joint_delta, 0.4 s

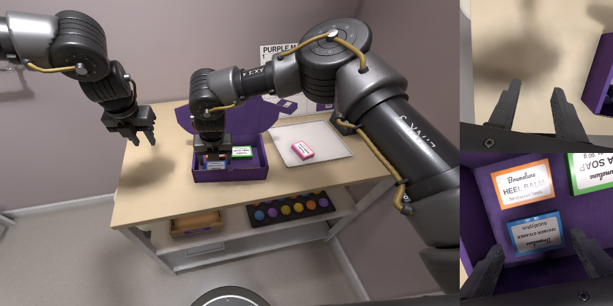R joints 102 -6 -115 82 -66 7 0, 545 17 898, 14 -1 -99, -2 -100 0, 79. L joints 117 29 -117 107 -68 9 -14, 549 218 1002, 17 -1 -99, -2 -100 1, 36. Torso joints 715. Base. Head -4 49. Camera 129 -5 1409, 66 -4 -75, -7 -100 0

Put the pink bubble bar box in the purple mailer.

R577604548620455519528510 L500498500498500501500500 B500500500
